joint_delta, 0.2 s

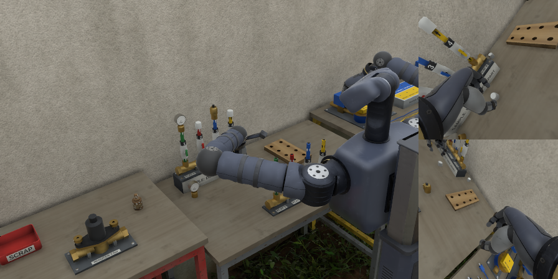R joints 95 81 -75 102 100 -72 -7, 502 -390 254, 0 1 -100, 87 49 0, 23, tips 15 21 124, 15 73 126, 6 43 74, -10 40 66, -22 39 59. L joints 100 42 -110 98 73 -44 41, 601 134 102, -2 -3 -100, -90 43 0, 22, tips 15 -21 124, 15 -73 126, 6 -43 74, -10 -40 66, -22 -39 59. Torso joints 594. Base. Camera -756 1034 1173, 75 -42 -50, -53 -85 -8

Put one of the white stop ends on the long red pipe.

R500501500500501500499499t500500500i500500500m500500499r500500500l500500500 L463490491461460525500499t500500501i500501500m500500500r500500500l500500500 B500500500
